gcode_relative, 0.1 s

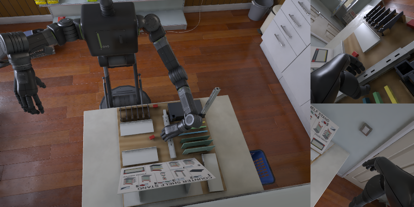R 472 -282 1278, 0 0 -100, 100 0 0, 96, tips 15 -12 123, 21 106 124, 4 106 125, -13 107 122, -28 104 102. L 540 270 848, 1 -1 -100, 0 100 -1, 40, tips 15 -19 124, 21 -74 125, 4 -74 125, -13 -75 121, -28 -77 109. Base. Camera 930 76 1981, -47 11 -88, 15 99 4

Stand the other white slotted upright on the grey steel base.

T2 G91 G1 X0.0 Y0.0 Z0.0 A0.0 B0.0 C0.0 S40.0
